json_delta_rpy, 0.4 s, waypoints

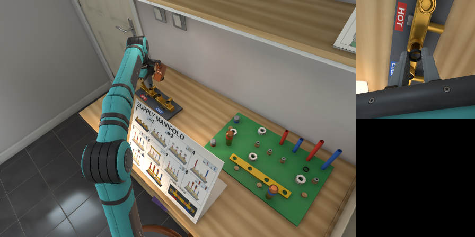R 611 609 108, 0 0 -100, 88 47 0, 21. Base. Camera 269 -177 833, 32 54 -78, 76 -64 -13

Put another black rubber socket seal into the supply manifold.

{"arm": {"position": {"x": 0.7, "y": 0.0, "z": -19.2}, "grip": 0.11}}
